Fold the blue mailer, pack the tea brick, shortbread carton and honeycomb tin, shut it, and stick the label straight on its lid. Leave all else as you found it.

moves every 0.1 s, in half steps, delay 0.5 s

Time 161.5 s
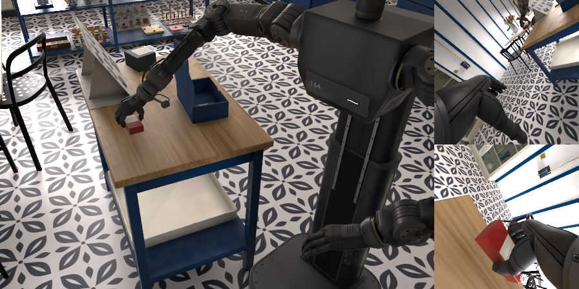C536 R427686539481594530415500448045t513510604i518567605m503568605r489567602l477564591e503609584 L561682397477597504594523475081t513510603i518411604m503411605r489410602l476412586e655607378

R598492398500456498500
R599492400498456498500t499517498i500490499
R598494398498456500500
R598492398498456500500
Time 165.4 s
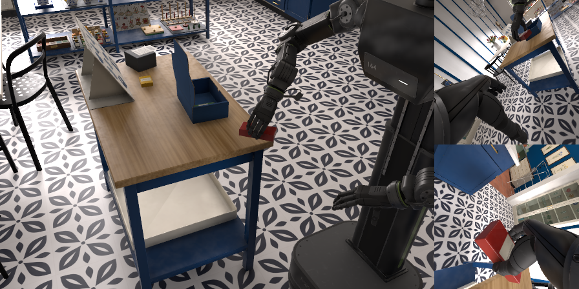C536 R535682523468594511468500405045t513510605i517567605m503568605r489567602l477564591e575639612 L588682431479597509585523452081t513510603i518411604m503411605r489410602l476412586e674607390

B501485500
B500477500
B500471500
B501465500
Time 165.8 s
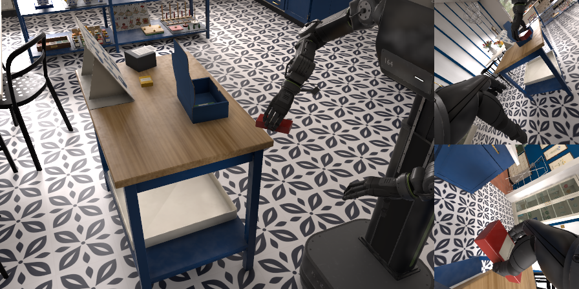C536 R547682532468594512463500407045t512509604i517567605m503567605r490567602l477564591e590639619 L595682437479597510582523448081t513510603i518411604m503411605r489410602l476412586e678607391

B501459500
B501453501
B501449501
B500444500
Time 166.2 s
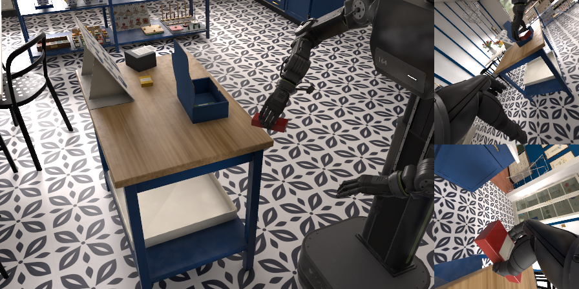C536 R543682536468594513463500407045t512509604i517567605m503567605r490567602l477564591e588638625 L591682442479597511582523448081t513510603i518411604m503411605r489410602l476412586e676607397

B500440500
B501437500
B501434500
B501432500
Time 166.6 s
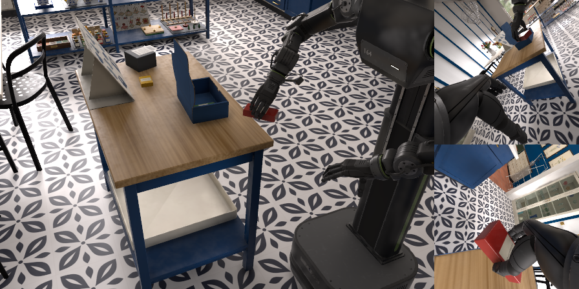C536 R536682553468594513463500407045t512509604i517567605m503567605r490567602l477564591e580638641 L584682458479597510583523448081t513510603i518411604m503411605r489410602l476412586e669607413

B501430501
B501429501
B501430500
B501431500
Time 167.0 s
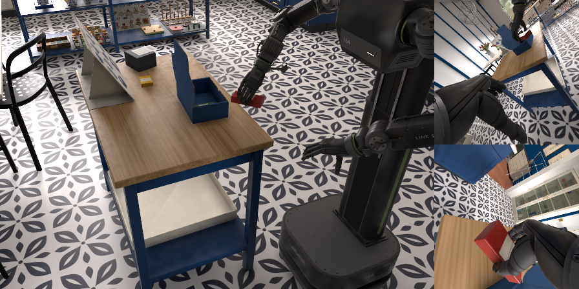C536 R526682577468594513463500407045t512509604i517567605m503567605r490567602l477564591e570638665 L574682483479597510583523448081t513510603i518411604m503411605r489410602l476412586e659607437

B501431500
B501433500
B500436500
B500440500
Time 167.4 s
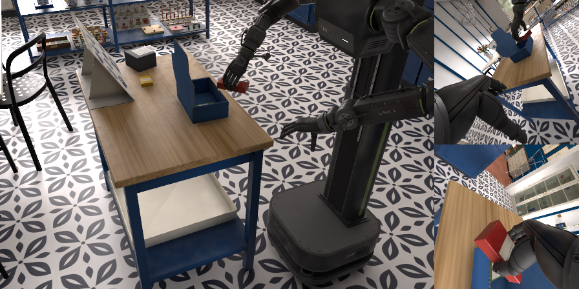C536 R513682605468594513463500407045t512509604i517567605m503567605r490567602l477564591e557638693 L562682511479597510583523449081t513510603i518411604m503411605r489410602l476412586e646607466

B501444501
B501448501
B501452500
B501458500
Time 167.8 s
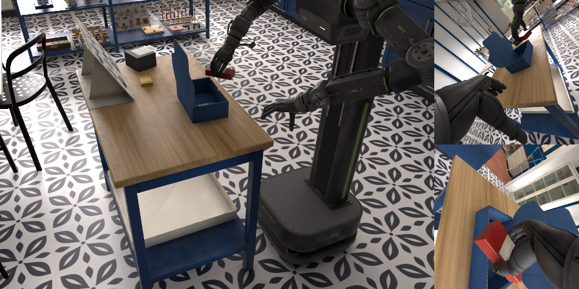C536 R501682633468594512463500407045t512509604i517567605m503567605r490567602l477564591e545638721 L549682539479597510583523449081t513510603i518411604m503411605r489410602l476412586e634607493

Ri501491499r499497499 B500464500
B500470500
B500477500
B500484500
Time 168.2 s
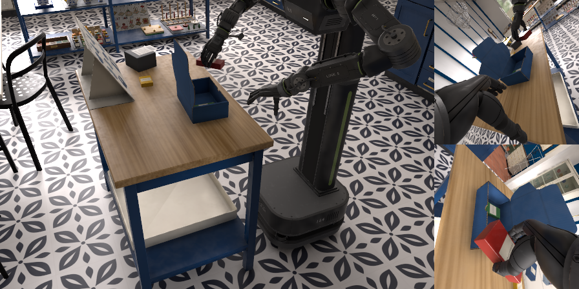C536 R491682656468594512463500407045t512509604i517567605m503567605r490567602l477564591e535638744 L539682562479597510583523449081t513510603i518411604m503411605r489410602l476412586e624607517

B500490500
hold
hold
hold
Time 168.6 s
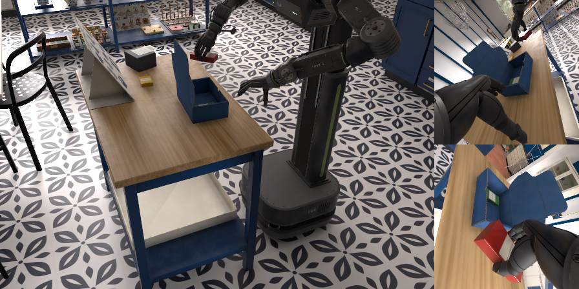C536 R484682672468594512463500407045t512509604i518567605m503567605r489567602l477564591e528638759 L532682577479597510583523449081t513510603i518411604m503411605r489410602l476412586e618607532

hold
hold
hold
R496502464500484500500
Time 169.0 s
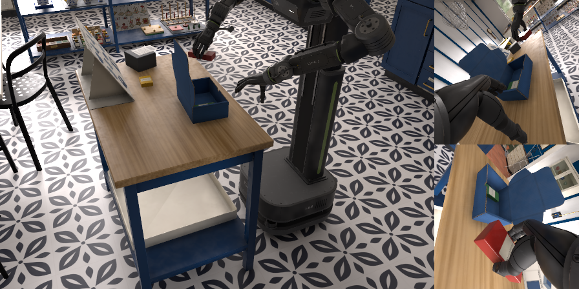C536 R482682676468594512463500407045t512509604i518567605m503567605r489567602l477564591e526639763 L531682582479597510583523449081t513510603i518411604m503411605r489410602l476412586e616607536

R493506426500468500500t500517498i499491499
R490508398500456500500
R489510389500452500500
R488510387498450500500
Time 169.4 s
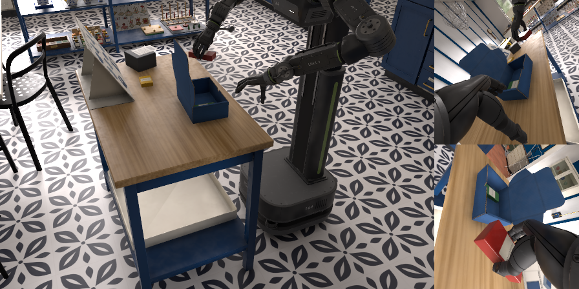C536 R483682675468594513463500407045t512509604i518567605m503567605r489567602l477564591e526638763 L531682581479597510583523449081t513510603i518411604m503411605r489410602l476412586e616607536

R491512388498450500500t501518498r501497500
R493514388498450500500
R495516388498450500500
R497520390500450500500
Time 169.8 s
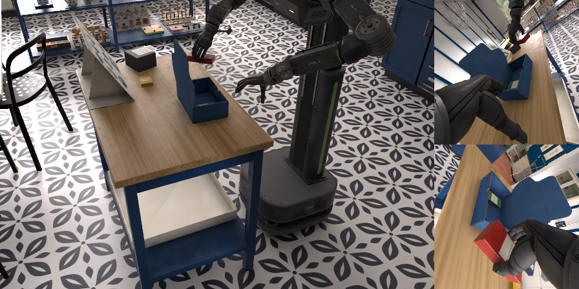C536 R481683666467594508477500403045t512509605i517567605m503567605r489567601l477564591e522643756 L531682581479597510583523449081t513510603i518411604m503411605r489410602l476412586e616607536

R500522395500452498500
R501514425498466498500
hold
hold
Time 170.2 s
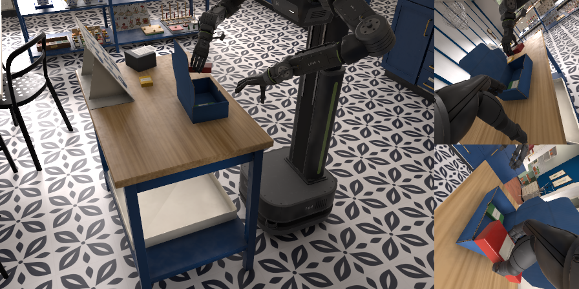C536 R479686647466594499505500400045t513509605i517567605m503567605r490567602l477564591e513649741 L531682581479597510583523449081t513510603i518411604m503411605r489410602l476412586e616607536

hold
Rt499518497
hold
R502518502
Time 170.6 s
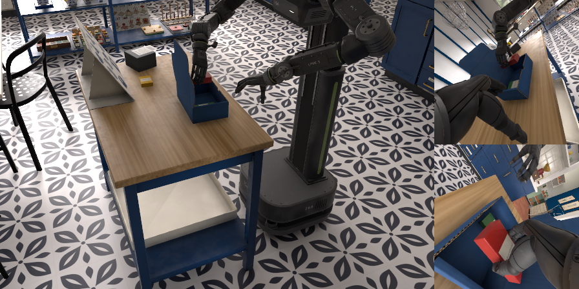C536 R479690629469594490531501405045t513509605i517567605m503567605r490567602l477564591e506650725 L531682581479597510583523449081t513510603i518411604m503411605r489410602l476412586e616607536

R502552504
R502582504502500498500
R500598504
R500586504502498498500
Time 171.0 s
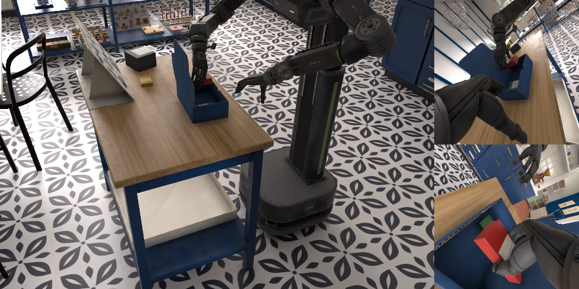C536 R479690627469594488534500406045t513509605i517567605m503567605r490567602l477564591e505650724 L531682581479597510583523449081t513510603i518411604m503411605r489410602l476412586e616607536

R502562504
R502540504
R502528502
R502520502t500509500i500495500m500498500r500498500
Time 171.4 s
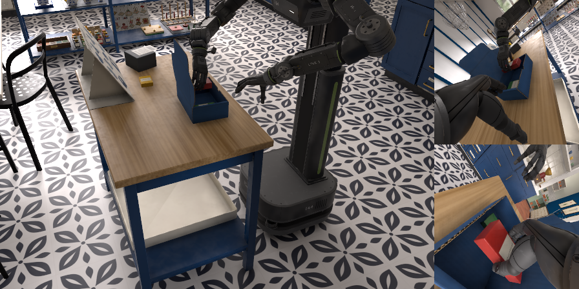C536 R479697627470595489534500406045t512510605i517567605m503567605r490567602l477564591e507652723 L531682581479597510583523449081t513510603i518411604m503411605r489410602l476412586e616607536

Rt500499500i500499500m500499500r500499500
Ri500501500m500501500r500501500l500501500
R500500502t500499500i500502500m500502500r500502500l500502500
Rt500499500i500503500m500503500r500503500l500503500
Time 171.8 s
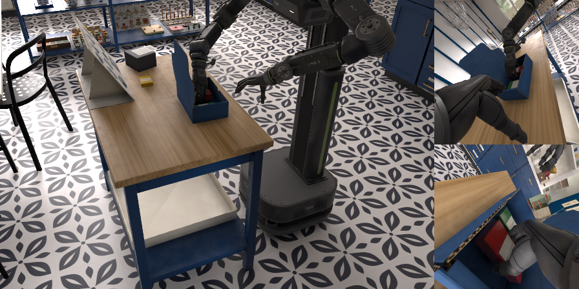C536 R479709627471595489535500406045t512510605i517567605m503567605r490567602l477564591e509654721 L531682581479597510583523449081t513510603i518411604m503411605r489410602l476412586e616607536

Rt500498500i500503500m500503500r500503500l500504500
Rt500494500i500509500m500507500r500508500l500512500
Rt500495500i500509500l500512499
Ri500509499
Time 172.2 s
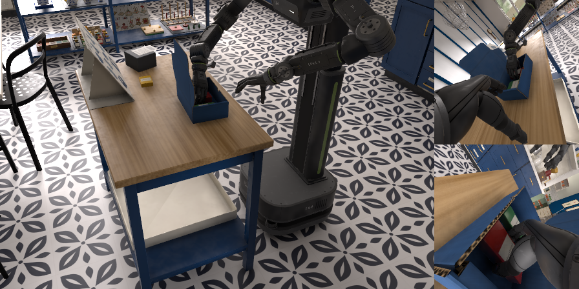C536 R479712627471595489535500406049t512507605i517568606m503569605r490568602l477564591e510655720 L531682581479597510583523449081t513510603i518411604m503411605r489410602l476412586e616607536

Ri500502500
R502484502i500499500
R502458502i500497500
R500434502
R500422502
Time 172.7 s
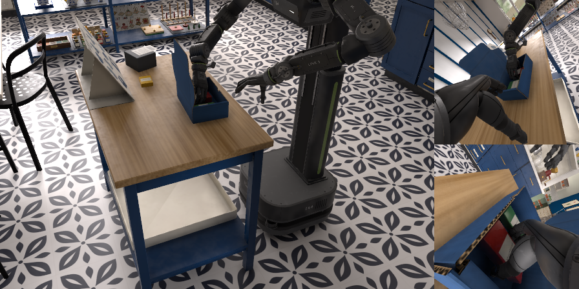C536 R479712627471595489535500406062t512502605i517577606m503576605r490576602l477577591e510655720 L531682581479597510583523449081t513510603i518411604m503411605r489410602l476412586e616607536

R501414506498508498500t500494500i500506500m500507500r500507500l499505498
R503408512497522494500
R500412530497536492500r500505500
R494428553495542491500i500502500l500502499
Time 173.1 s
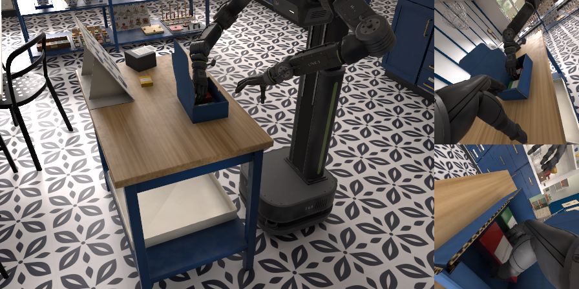C536 R479708627471595489535500406063t512501605i517577605m503576605r490577602l477578591e509654720 L531682581479597510583523449081t513510603i518411604m503411605r489410602l476412586e616607536

R485450576495546491500
R477472591495546491500
R473490598497546490500
R472498600497546490500
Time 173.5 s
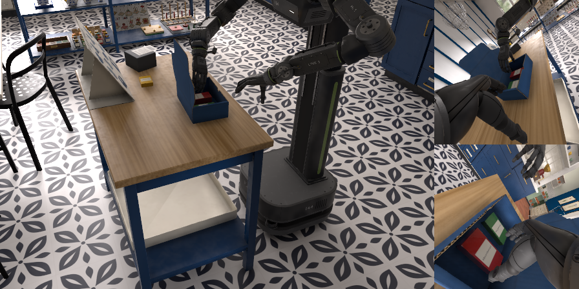C536 R479694628471595490528499404073t512496605i517582605m503582605r490583602l476582589e507651724 L531682581479597510583523449081t513510603i518411604m503411605r489410602l476412586e616607536

R472500600497544492500
R472500602495544493500
R468500601495544493500
R463502597495546493500
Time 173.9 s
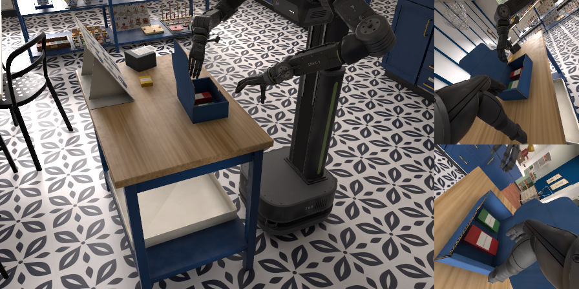C536 R476686641475597495502495400075t512495605i517583605m503583605r489583602l476583588e509649734 L531682581479597510583523449081t513510603i518411604m503411605r489410602l476412586e616607536

R452504588497546490500
R437508576497546490500
R420512558497546490500
R410516537497544492500
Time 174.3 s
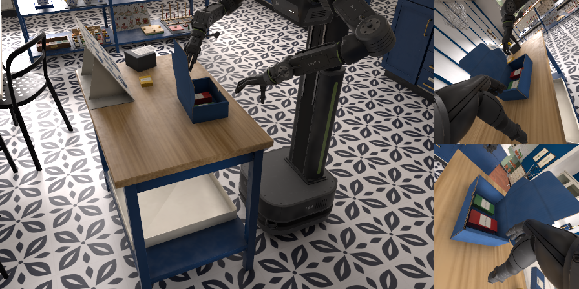C536 R471686658479598498475493403075t512495605i517583605m503583605r489583602l477583588e515646747 L531682581479597510583523449081t513510603i518411604m503411605r489410602l476412586e616607536

R404518522497544492500
R401518512497546492500
R398518506497546492500
R398518502497546492500
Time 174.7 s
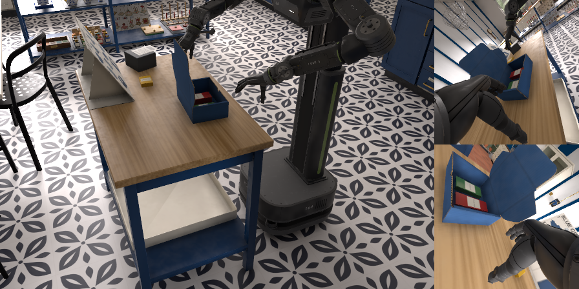C536 R462687672485599501450493414075t512495605i517583605m503583605r489583602l477584588e519642755 L531682581479597510583523449081t513510603i518411604m503411605r489410602l476412586e616607536

R399520494495546493500
R402522486495546495500
R403524477497546494500
R404524471497544494500
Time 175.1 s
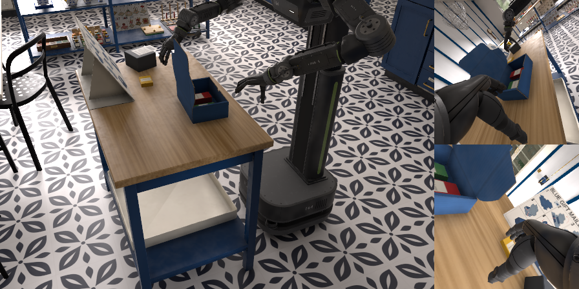C536 R446690676491600502429495430075t512495605i517583605m503583605r490583602l477584588e516645749 L531682581479597510583523449081t513510603i518411604m503411605r489410602l476412586e616607536

R424520473497536494500
R455510481
R483502490500510500500
hold
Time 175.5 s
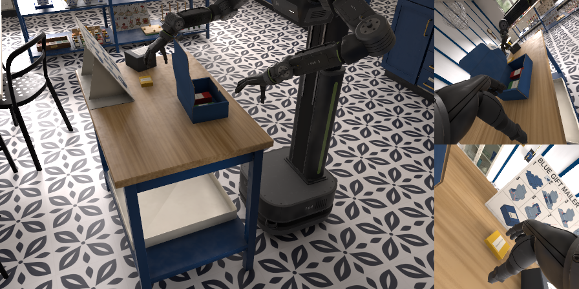C536 R429694675497600501412498452075t512495605i517583605m503583605r490583602l477584588e510649736 L531682581479597510583523449081t513510603i518411604m503411605r489410602l476412586e616607536

hold
hold
R500534502
R498568502500502500500t500502500i500497500m500497500r500497500l500498501
